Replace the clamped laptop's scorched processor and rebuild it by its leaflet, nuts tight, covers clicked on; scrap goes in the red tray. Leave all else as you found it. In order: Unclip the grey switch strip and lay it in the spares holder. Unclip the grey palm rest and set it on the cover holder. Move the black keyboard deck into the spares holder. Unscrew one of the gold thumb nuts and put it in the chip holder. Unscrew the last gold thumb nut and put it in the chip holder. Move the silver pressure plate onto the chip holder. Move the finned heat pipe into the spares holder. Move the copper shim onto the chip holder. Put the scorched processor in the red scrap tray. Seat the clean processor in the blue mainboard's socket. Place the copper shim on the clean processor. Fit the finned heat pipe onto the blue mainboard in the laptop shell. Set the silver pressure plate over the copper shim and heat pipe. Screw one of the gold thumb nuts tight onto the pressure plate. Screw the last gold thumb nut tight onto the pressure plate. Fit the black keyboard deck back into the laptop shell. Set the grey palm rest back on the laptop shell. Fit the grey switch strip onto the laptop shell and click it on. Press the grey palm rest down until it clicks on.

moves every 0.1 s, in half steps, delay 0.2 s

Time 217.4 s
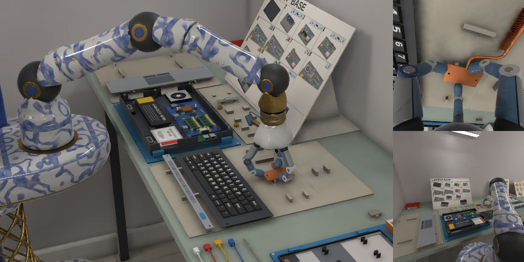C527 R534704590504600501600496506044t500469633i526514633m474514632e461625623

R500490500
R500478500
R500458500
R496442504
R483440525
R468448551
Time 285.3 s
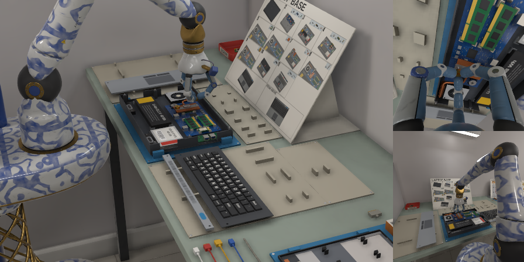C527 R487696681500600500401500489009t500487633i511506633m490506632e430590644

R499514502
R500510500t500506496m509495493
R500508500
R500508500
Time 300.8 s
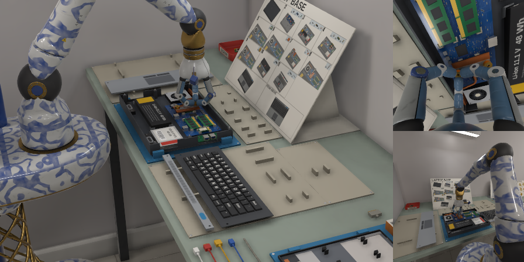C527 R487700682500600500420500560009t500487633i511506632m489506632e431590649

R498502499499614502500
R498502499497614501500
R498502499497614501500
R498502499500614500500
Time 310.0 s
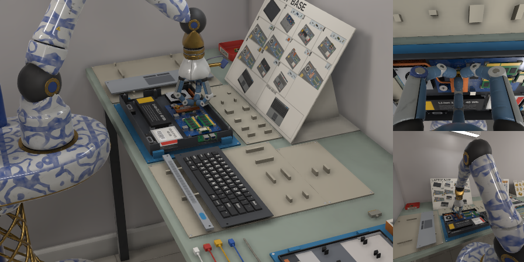C527 R487700682500600501467501406010t500487631i511506632m489506632e421592674

R500504500498538499500
hold
R500502500500500500500
Ri496497497
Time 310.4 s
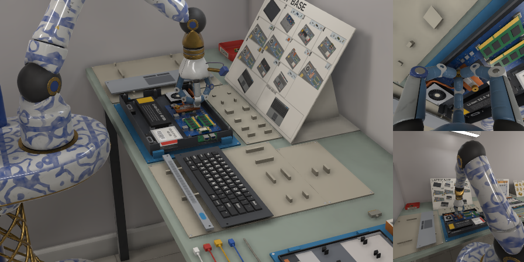C527 R487700682500600500420500441010t500487631i511506632m489506632e420594679

Rt500501500i498499499m501499499
R500500500t500499500i500500501m499500500
R500500500500488500500i501501500
R500500500500472500500t500498500i502501500m498501500
R500500500500444500500t500497500i503501500m498502500
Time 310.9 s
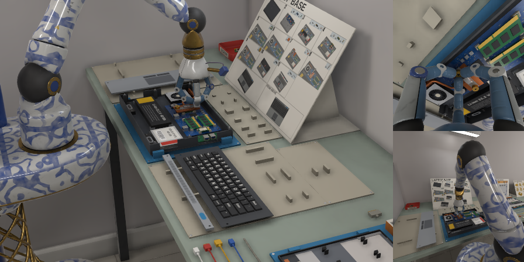C527 R487700682500600500420500440010t500486632i512506633m489506632e420594679

R500500500499412502500t500498500m498502500
R500500500501390503500i502501500m497502500
R500500500502384501500t500499501i501501500
R498500499502386501500i501501500m498501501
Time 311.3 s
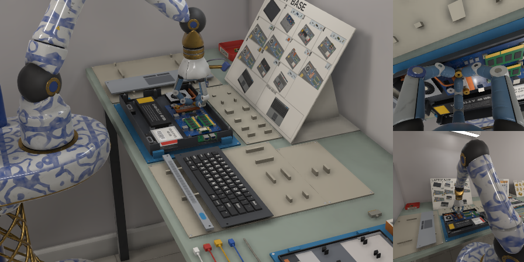C527 R487700682500600499459499409016t500484632i514507632m487508632e421593676

R498500499502386501500
R500500500502384501500
R501500498500384500500
R500500500500384500500
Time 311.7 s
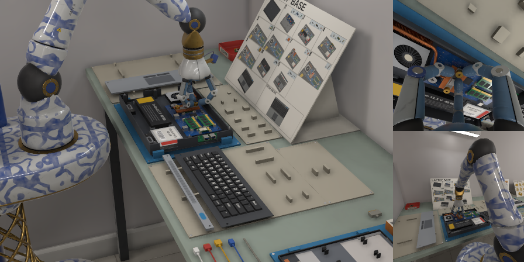C527 R487700682500600500543500410018t500483632i515508633m485508632e423591669

R500498500502384501500
R500498500502386501500i500501500
R500500500500386500500
R501500498499386502500e507502486
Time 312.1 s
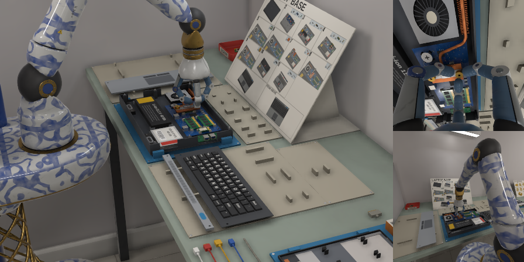C527 R487700682500600500597500474019t500483633i515508633m485509632e425590664

R500500496501384503500t500499500
R501502498502384501500
R500500500502386501500
R500500500500386500500
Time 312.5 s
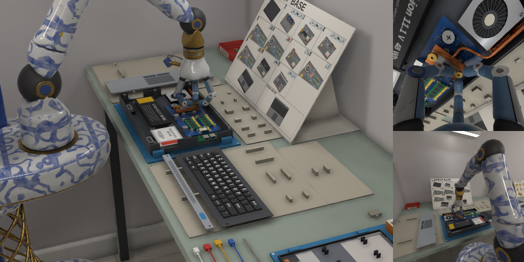C527 R487700682500600500583500556019t500483632i515509633m485509633e426590660

R500500500500384500500
R500498500502384501500
R500498500502384501500
R500500500501384498500
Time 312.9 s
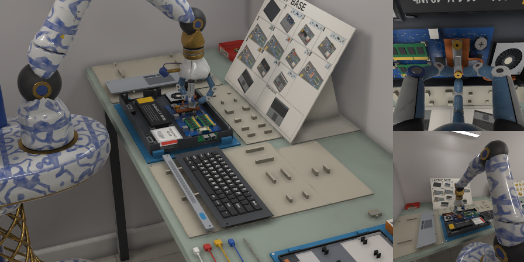C527 R487700682500600500511500599020t500482632i515509633m485509633e428590655

R500500500501386498500
R500500500502386501500
R500500500502384501500
R501498498501384498500e506500483
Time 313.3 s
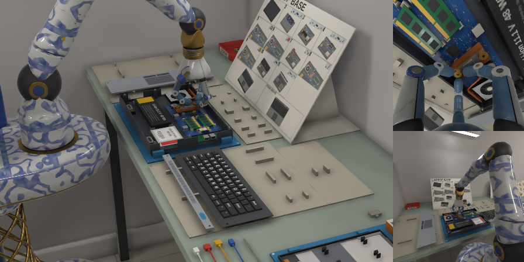C527 R487700682500600500432500573020t500482632i515509632m485509633e430590651

R499498497501386498500
R500500500500416500500
R500500500500462500500
hold
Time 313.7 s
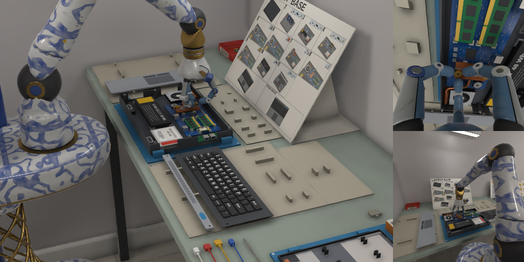C527 R487700681500600500400500498020t500482632i515509632m485509633e432590646

hold
R500500500500500500500
Rt500505500i496497500m504498500
R500502500
R500504500500502500500t500505500i496497500m504497500
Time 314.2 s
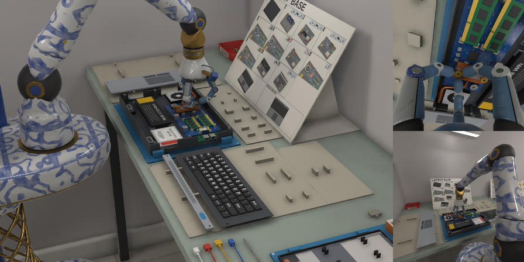C527 R487700681500600500401500489020t500482632i515509632m485509633e432591645

R500502500500506500500t500504500i496498500m504497500
R500500500500514500500t500499500i499500500m501500500
R498502499500530500500t500502498i495498496m504498496
R498502499500556500500
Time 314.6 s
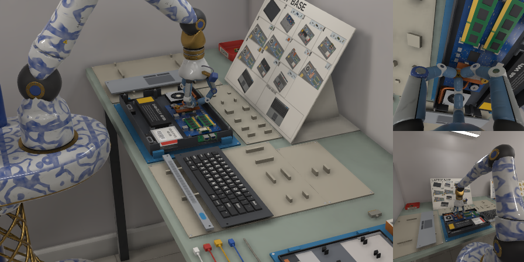C527 R487700681500600500400500491010t500487633i511506633m489506633e432591645

R500502500500586500500t500504498i495497497m504497497
R500502500499606502500
R500502500499612502500
R500502500500614500500
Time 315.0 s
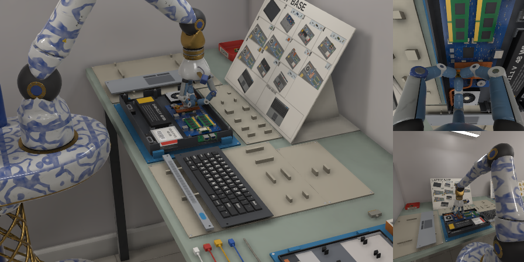C527 R487700682500600500405500531010t500487632i511506632m489506632e431590648

R498502499498616499500
R498502499499616502500
R498502499499614502500
R498502499499614502500
